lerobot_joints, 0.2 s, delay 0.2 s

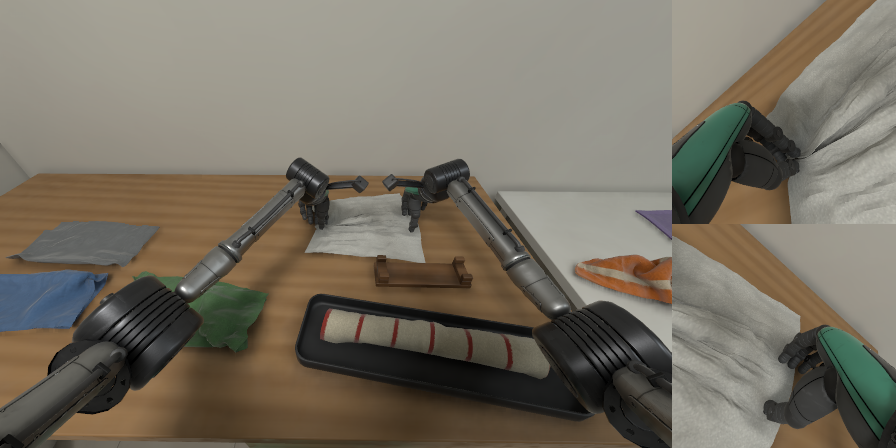R joints 54 18 -31 64 23 -67 19, 684 -196 875, 1 0 -100, 100 0 1, 50, tips 15 14 124, 21 79 125, 4 80 125, -13 80 122, -28 82 110. L joints 59 4 -44 59 15 -69 37, 672 39 878, 1 0 -100, -100 -1 -1, 0, tips 16 -34 125, 26 -46 124, 5 -49 126, -13 -47 122, -28 -49 110. Torso joints 274. Base. Head 0 35. Camera 128 0 1337, 76 0 -65, 0 -100 0
{"right_j1.pos": 53.6, "right_j2.pos": 18.0, "right_j3.pos": -30.9, "right_j4.pos": 64.4, "right_j5.pos": 22.8, "right_j6.pos": -66.6, "right_j7.pos": 19.5, "right_grip.pos": 52, "right_thumb_x.pos": 15.0, "right_thumb_y.pos": 14.1, "right_thumb_z.pos": 124.5, "right_index_x.pos": 20.9, "right_index_y.pos": 78.8, "right_index_z.pos": 125.1, "right_middle_x.pos": 4.4, "right_middle_y.pos": 79.8, "right_middle_z.pos": 125.1, "right_ring_x.pos": -12.9, "right_ring_y.pos": 79.8, "right_ring_z.pos": 121.9, "right_little_x.pos": -27.6, "right_little_y.pos": 81.6, "right_little_z.pos": 109.6, "left_j1.pos": 59.4, "left_j2.pos": 4.1, "left_j3.pos": -43.8, "left_j4.pos": 58.7, "left_j5.pos": 15.2, "left_j6.pos": -69.2, "left_j7.pos": 36.5, "left_grip.pos": 0, "left_thumb_x.pos": 16.3, "left_thumb_y.pos": -33.7, "left_thumb_z.pos": 125.3, "left_index_x.pos": 25.6, "left_index_y.pos": -46.1, "left_index_z.pos": 124.3, "left_middle_x.pos": 4.6, "left_middle_y.pos": -48.9, "left_middle_z.pos": 125.8, "left_ring_x.pos": -12.7, "left_ring_y.pos": -46.7, "left_ring_z.pos": 121.6, "left_little_x.pos": -27.8, "left_little_y.pos": -49.4, "left_little_z.pos": 109.5, "t1.pos": 273.9, "forward.pos": 0.0, "left.pos": 0.0, "turn_left.pos": 0.0, "pan.pos": 0.0, "tilt.pos": 35.4}

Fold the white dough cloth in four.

{"right_j1.pos": 53.2, "right_j2.pos": 17.9, "right_j3.pos": -31.1, "right_j4.pos": 64.1, "right_j5.pos": 22.6, "right_j6.pos": -65.9, "right_j7.pos": 19.6, "right_grip.pos": 53, "right_thumb_x.pos": 16.0, "right_thumb_y.pos": 14.1, "right_thumb_z.pos": 124.5, "right_index_x.pos": 20.9, "right_index_y.pos": 78.1, "right_index_z.pos": 125.1, "right_middle_x.pos": 3.5, "right_middle_y.pos": 79.7, "right_middle_z.pos": 125.1, "right_ring_x.pos": -12.8, "right_ring_y.pos": 79.2, "right_ring_z.pos": 121.9, "right_little_x.pos": -27.5, "right_little_y.pos": 80.9, "right_little_z.pos": 109.5, "left_j1.pos": 61.4, "left_j2.pos": 3.0, "left_j3.pos": -43.4, "left_j4.pos": 56.0, "left_j5.pos": 15.7, "left_j6.pos": -69.3, "left_j7.pos": 35.5, "left_grip.pos": 0, "left_thumb_x.pos": 17.6, "left_thumb_y.pos": -60.8, "left_thumb_z.pos": 114.5, "left_index_x.pos": 19.3, "left_index_y.pos": -35.5, "left_index_z.pos": 118.7, "left_middle_x.pos": 4.9, "left_middle_y.pos": -41.4, "left_middle_z.pos": 121.9, "left_ring_x.pos": -12.7, "left_ring_y.pos": -46.6, "left_ring_z.pos": 121.6, "left_little_x.pos": -27.7, "left_little_y.pos": -49.3, "left_little_z.pos": 109.5, "t1.pos": 273.8, "forward.pos": 0.0, "left.pos": -0.1, "turn_left.pos": 0.0, "pan.pos": 0.1, "tilt.pos": 35.4}
